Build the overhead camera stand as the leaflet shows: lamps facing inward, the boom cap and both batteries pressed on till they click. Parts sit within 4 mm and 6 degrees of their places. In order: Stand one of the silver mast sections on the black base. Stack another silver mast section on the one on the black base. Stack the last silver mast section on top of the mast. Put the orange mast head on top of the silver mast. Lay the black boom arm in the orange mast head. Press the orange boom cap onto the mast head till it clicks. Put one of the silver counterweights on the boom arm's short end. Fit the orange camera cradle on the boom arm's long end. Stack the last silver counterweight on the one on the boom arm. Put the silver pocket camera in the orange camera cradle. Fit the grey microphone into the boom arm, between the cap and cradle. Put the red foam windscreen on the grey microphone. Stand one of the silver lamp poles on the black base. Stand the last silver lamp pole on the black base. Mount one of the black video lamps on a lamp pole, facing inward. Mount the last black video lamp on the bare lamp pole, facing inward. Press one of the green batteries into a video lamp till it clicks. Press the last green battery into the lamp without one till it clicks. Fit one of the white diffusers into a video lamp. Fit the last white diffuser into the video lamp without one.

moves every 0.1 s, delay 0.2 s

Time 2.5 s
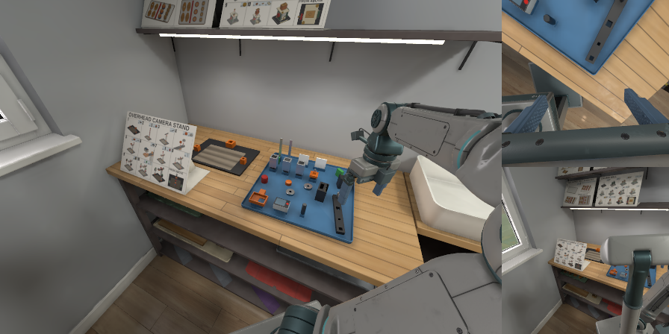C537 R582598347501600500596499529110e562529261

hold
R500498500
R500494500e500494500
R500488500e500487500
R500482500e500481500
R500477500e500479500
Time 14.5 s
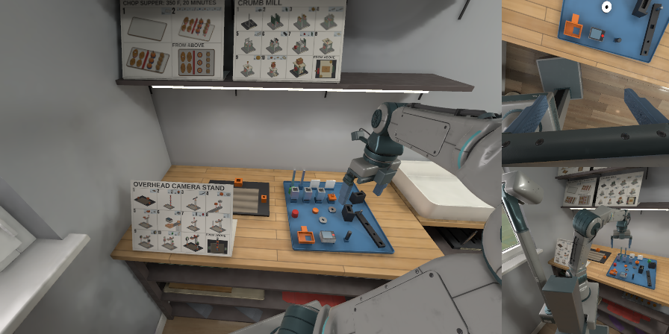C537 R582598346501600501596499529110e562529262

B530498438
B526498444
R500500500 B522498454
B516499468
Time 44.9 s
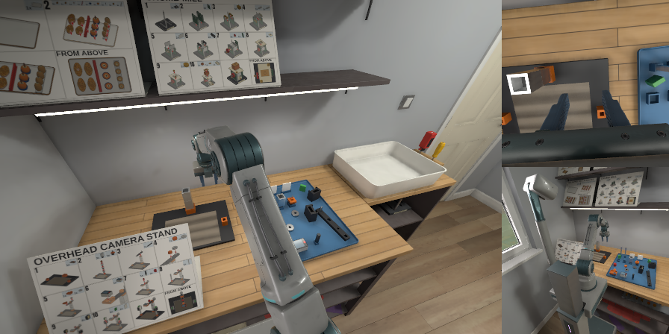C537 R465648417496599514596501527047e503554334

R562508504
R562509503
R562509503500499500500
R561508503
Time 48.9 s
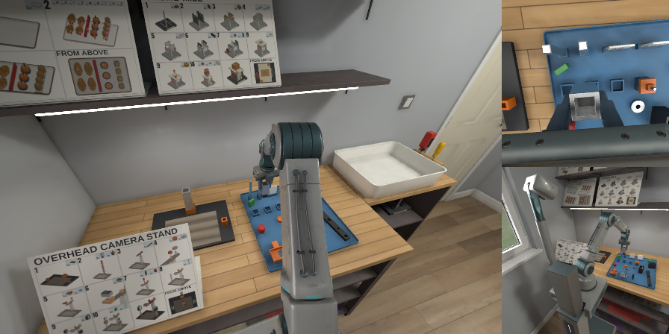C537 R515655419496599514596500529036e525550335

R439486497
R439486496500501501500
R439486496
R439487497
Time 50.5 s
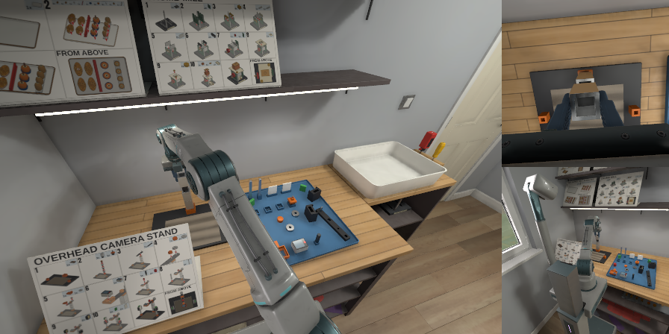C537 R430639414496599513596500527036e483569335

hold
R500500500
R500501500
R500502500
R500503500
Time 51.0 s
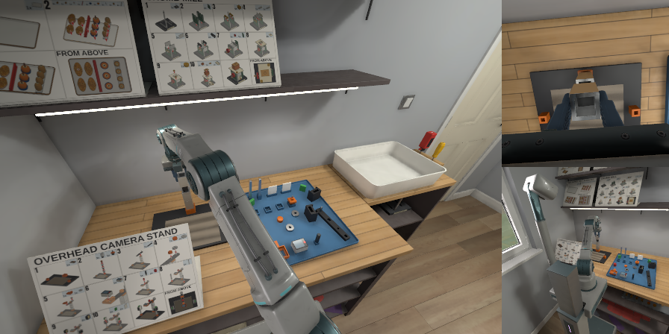C537 R430640414496599513596500527036e483569335

R500503500
R500504500
R501505500
R501505500
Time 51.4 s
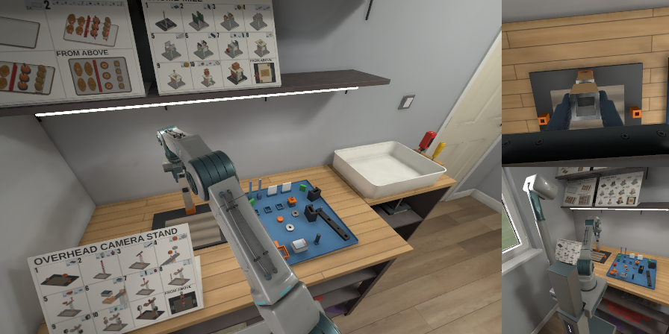C537 R429641415496599513596500527036e482570335

R500504500
R500504500
R500505500
R500505500
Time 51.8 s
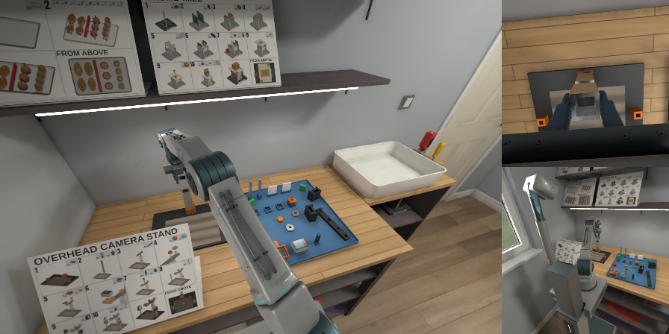C537 R429644414496599513596500527036e482570335

R500504500
R500504500
R500505500
R500505500
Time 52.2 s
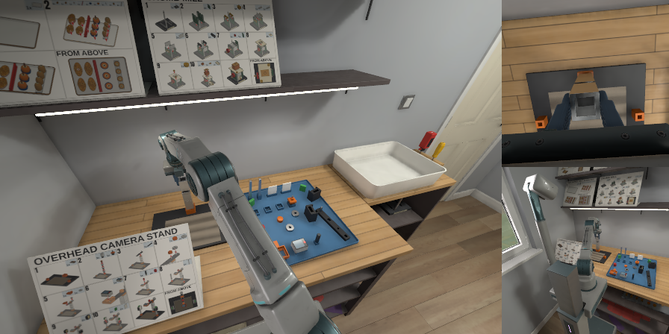C537 R429646415496599513596500527036e482571336

R500505500
R500505500
R500504500
hold
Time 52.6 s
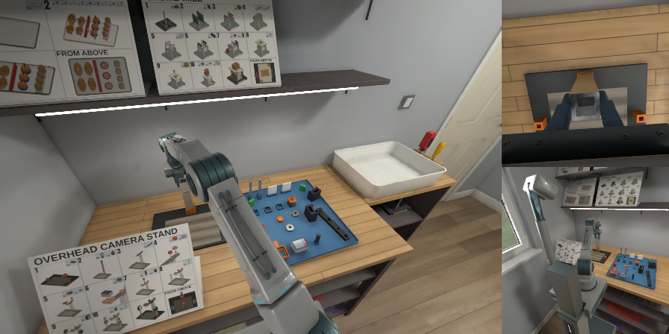C537 R429648415496599513596500527036e482571336

hold
R500500500
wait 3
R500500500500500500511
hold
hold
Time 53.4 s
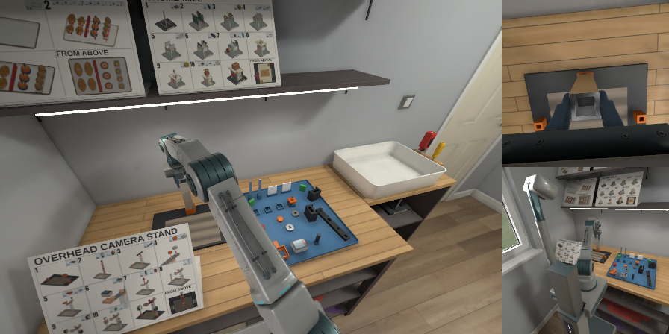C537 R429648415496599513596500527036e482571336

hold
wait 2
R500489500
R503477500
R513468501501500501500
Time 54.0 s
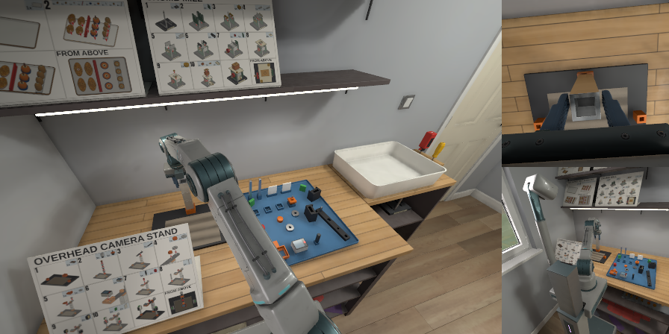C537 R429647414497599513596500527047e482571336

R525468502
R541484504502500501500
R552503505503500501500
R558511505503500500500
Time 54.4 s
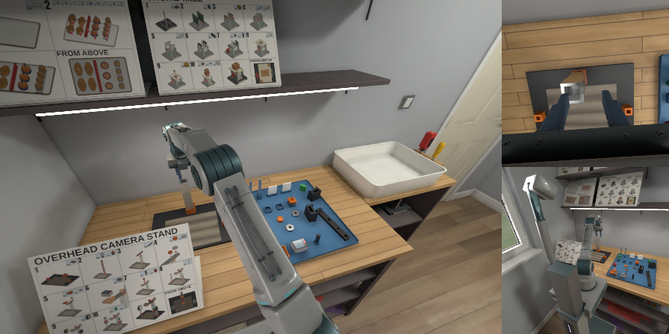C537 R440636416495599515596500527047e489561333

R558512504503500500500
R558513504503499501500
R558514505503499501500
R558513505503500501500
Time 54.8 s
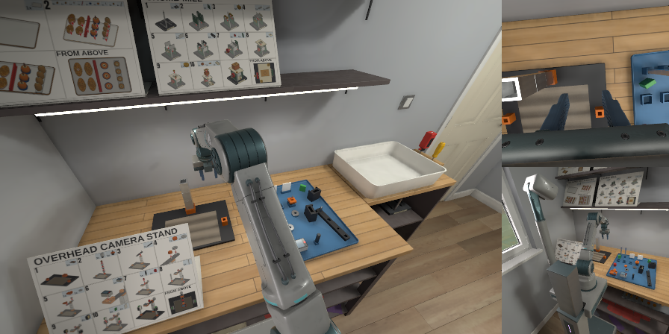C537 R465641418494598520596500528047e503551330

R557513505502500501500
R557513505502500501500
R558514505503500500500
R557513505503499500500
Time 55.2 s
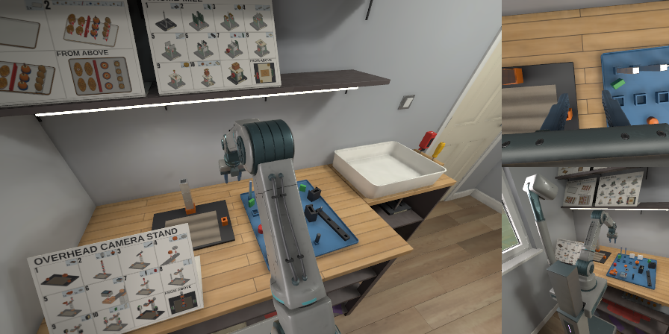C537 R491647420492597524596501528047e515547331

R557512505503499501500
R558513505503500501500
R558513505503500501503
R557513505503499501500
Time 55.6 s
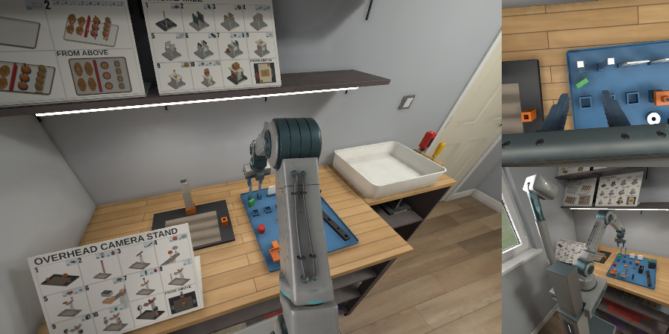C537 R516653422491595529596500529047e529547332

R557513505503500501500
R557513505503500501500
R556514505503499500500
R550519505503500500500
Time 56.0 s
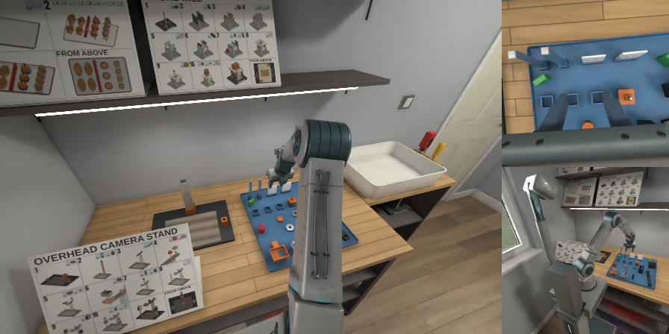C537 R541659424489594533596501529050e544550334

R539525504502500501500
R522526502
R508523501
R500514500
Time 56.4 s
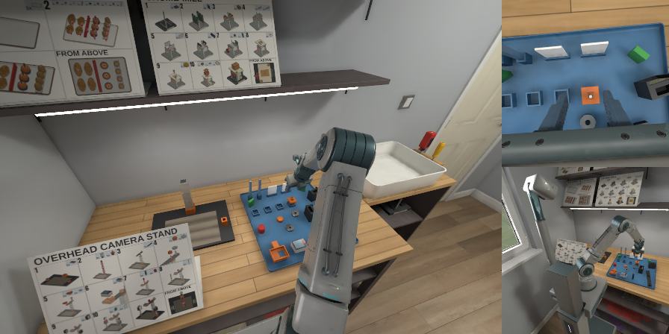C537 R558668426488593535595501530050e557557337

hold
hold
hold
R500508500
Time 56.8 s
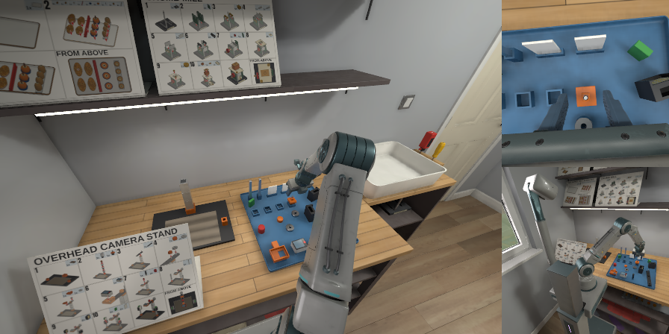C537 R558672426489593535595500530050e558559338

R500516500
R500520500
R500520500501500500500
R500518500
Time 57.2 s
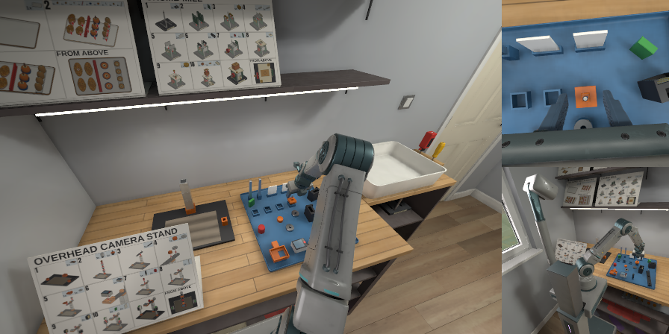C537 R558678426489593535595500530050e559562340

R500515500
R500508500
R500502500
hold
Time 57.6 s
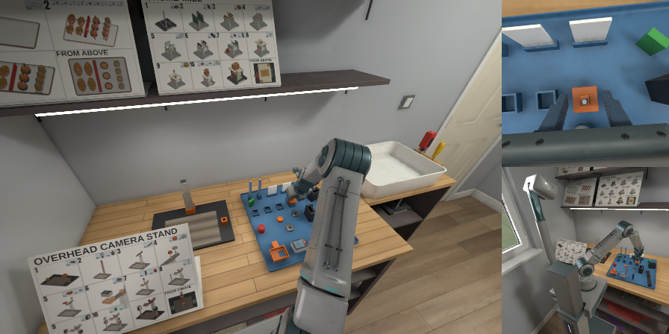C537 R558684426489593536595500530050e560566342

R500500500500500500460
R500500500500500500460
R500500500500500500461
hold
hold
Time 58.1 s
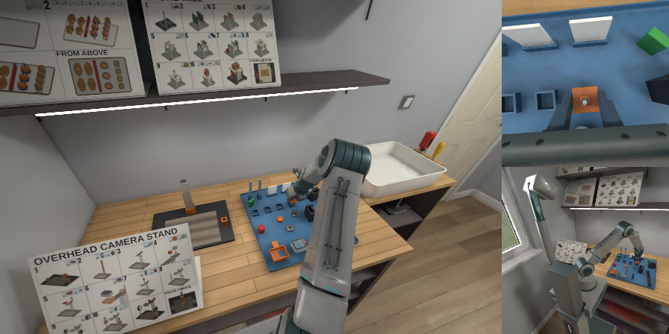C537 R558684426489593536595500530035e560566343

hold
R500487499
R499473499
R497460499
R493455499
R479457498
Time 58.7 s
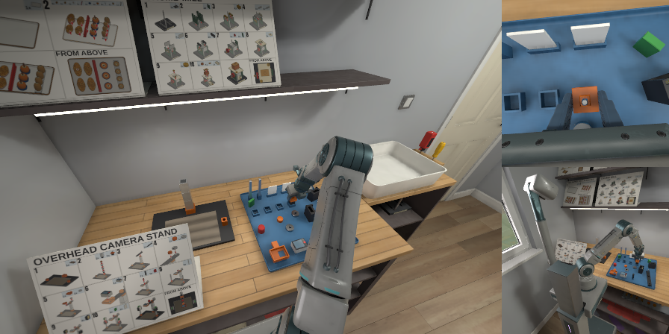C537 R558676425489592536595500530035e558560339

R463464496
R450473495
R444481495
R442485495500501500500
